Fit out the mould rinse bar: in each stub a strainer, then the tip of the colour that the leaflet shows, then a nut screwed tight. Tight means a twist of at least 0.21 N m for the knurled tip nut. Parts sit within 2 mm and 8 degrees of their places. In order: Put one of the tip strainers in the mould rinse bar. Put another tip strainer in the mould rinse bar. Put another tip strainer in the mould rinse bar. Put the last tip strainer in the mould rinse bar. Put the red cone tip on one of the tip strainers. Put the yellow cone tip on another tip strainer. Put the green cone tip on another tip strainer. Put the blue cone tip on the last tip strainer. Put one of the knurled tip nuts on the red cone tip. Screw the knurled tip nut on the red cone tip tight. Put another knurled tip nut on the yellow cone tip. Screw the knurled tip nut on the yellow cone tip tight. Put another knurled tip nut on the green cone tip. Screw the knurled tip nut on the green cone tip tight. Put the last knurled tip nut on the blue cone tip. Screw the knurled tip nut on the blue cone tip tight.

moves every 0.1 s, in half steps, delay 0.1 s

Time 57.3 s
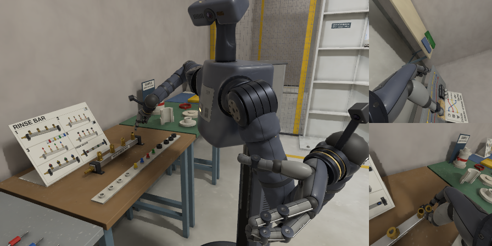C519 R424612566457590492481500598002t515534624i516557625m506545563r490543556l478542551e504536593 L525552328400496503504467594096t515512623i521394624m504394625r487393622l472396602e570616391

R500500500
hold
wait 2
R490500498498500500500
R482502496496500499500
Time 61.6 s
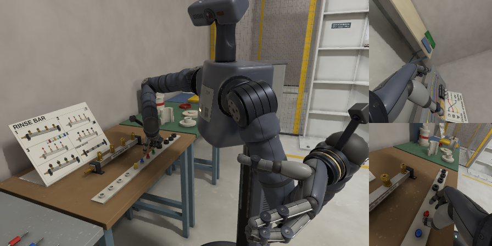C519 R447627522463592513533500594023t514520625i515573625m506544574r490540565l479539559e450554562 L525552328400496503504467594096t515512623i521394624m504394625r487393622l472396602e570616391

R500524500e491500488
R502530500t500506500i500495500e486498480
R500526498t500505500i500493500e489502483
R500520498t500505500i500493500
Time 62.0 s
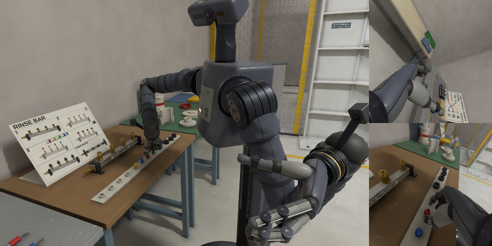C519 R447632522463592513533500594015t515526625i515569626m506544574r490540565l479539559e448554559 L524552328400496503504467594096t515512623i521394624m504394625r487393622l472396602e571616391

R500512500t501505500i501493500
R500506502t500505500i501493500
Rt500505500i501493500
Rt500505500i501493500
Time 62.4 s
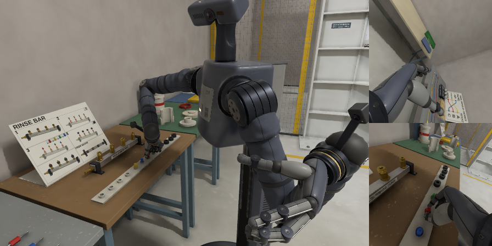C519 R447634522463592512533500594004t515533625i516560626m506544574r490540566l479539559e448555558 L525552328400496503504467594096t515512623i521394624m504394625r487393622l472396602e570616391

Rt500502499i500496499
Rt501506498i501493497m500500499l500500499
R500500500t501510496i502489495m500500497r500500497l500500497
Rt501512496i502488495l501500497
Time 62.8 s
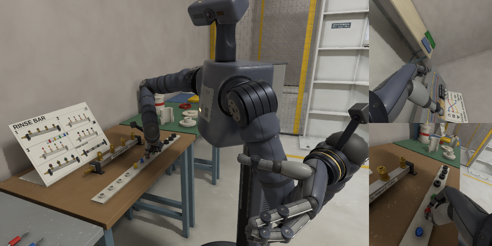C519 R447634522463592512533500594002t515533624i516557626m506544573r490540565l479539559e448555558 L525552328400496503504467594096t515512623i521394624m504394625r487393622l472396602e570616391

R500496500m500500497r500500497
R500482500i502489496m500500497r500500497l501501498
R500464500m500500497l500500498
R498438498m500500497r500500497l500500498
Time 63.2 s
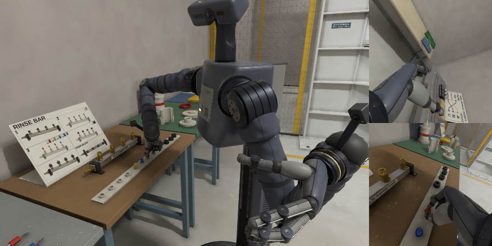C519 R447631522463592512533500594001t515534624i516557625m507544569r491540561l479540555e448554559 L524552328400496503504467594096t515512623i521394624m504394625r487393622l472396602e570616391

R493422496m500500497r500500497l500500498e495444505
R473430492500492500500e492442498
R452448485502484500500m500500497r499501498l500501498e491454494
R443468481502474498500
